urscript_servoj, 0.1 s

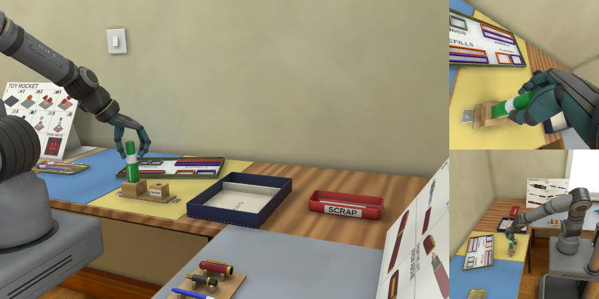R joints 80 -25 87 131 -6 26 56, 433 21 857, 0 0 -100, 79 -62 0, 31, tips 12 18 105, 18 62 106, 3 61 105. Torso joints 441. Base. Camera -373 -631 1117, 87 42 -25, 42 -91 -4
servoj([1.3892, -0.4407, 1.5230, 2.2786, -0.1095, 0.4533, 0.9781])
rq_move(157)
set_thumb([0.012, 0.018, 0.105])
set_index([0.018, 0.062, 0.106])
set_middle([0.003, 0.061, 0.105])
set_torso([0.441])
set_base([0.000, 0.000, 0.0000])

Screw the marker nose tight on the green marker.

servoj([1.0522, -0.1766, 1.1392, 2.3771, -0.2402, 0.2347, 0.5738])
set_thumb([0.012, 0.017, 0.105])
set_middle([0.003, 0.060, 0.105])
